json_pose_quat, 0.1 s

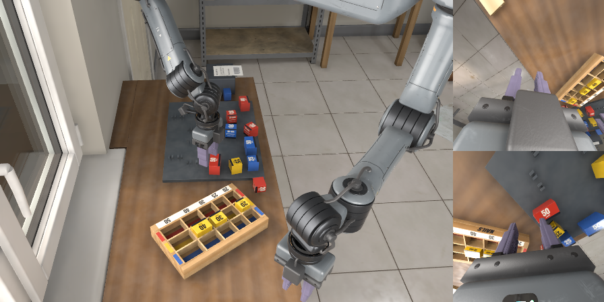R 200 -244 102, 0 0 -100, -98 -21 0, 45. L 460 213 204, 0 0 -100, 0 -100 0, 30. Base. Camera 895 374 946, -59 -46 -66, -63 78 1
{"right": {"position": [0.200, -0.244, 0.102], "rotation": [0.000, 0.777, -0.630, 0.000], "gripper": 0.045}, "left": {"position": [0.460, 0.213, 0.204], "rotation": [0.000, -1.000, -0.001, 0.000], "gripper": 0.030}, "base": [0.000, 0.000, 0.000]}

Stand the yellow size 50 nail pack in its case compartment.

{"right": {"position": [0.148, -0.282, 0.102], "rotation": [0.000, 0.666, -0.746, -0.004]}, "left": {"rotation": [0.001, -1.000, -0.001, -0.001]}}
